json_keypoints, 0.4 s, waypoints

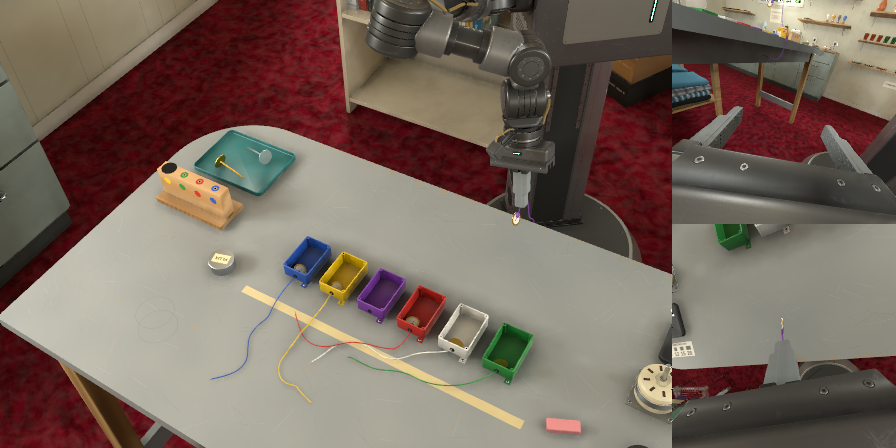R 488 -269 967, 35 -1 -94, -55 -81 -19, 0. L 474 137 744, -14 -98 -13, -99 14 -3, 110. Camera 1514 -609 2062, -68 -2 -73, 7 99 -8
{"right": {"points": [446.5, -267.7, 1079.9, 493.7, -260.7, 969.3, 482.8, -277.0, 965.5]}, "left": {"points": [490.0, 255.2, 759.3, 409.2, 146.5, 742.4, 537.9, 128.1, 746.1]}}

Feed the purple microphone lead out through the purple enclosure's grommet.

{"right": {"points": [428.1, -340.1, 1089.5, 485.4, -348.1, 983.9, 468.2, -355.6, 977.0]}, "left": {"points": [490.1, 255.3, 759.5, 409.4, 146.6, 742.5, 538.1, 128.3, 746.2]}}
